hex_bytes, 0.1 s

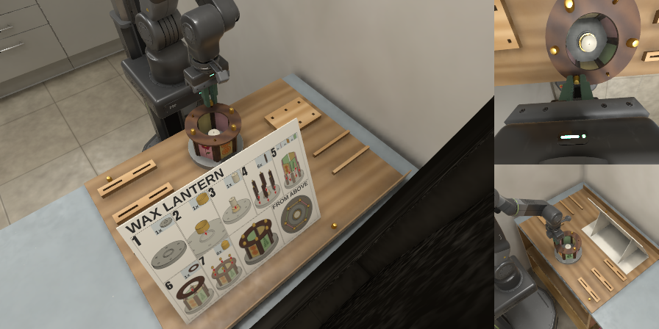R -100 606 632, 0 100 0, -79 0 -61, 13. Base. Camera 760, 1 83 56, 100 -1 0

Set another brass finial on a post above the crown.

802800828800800800EC4800800800
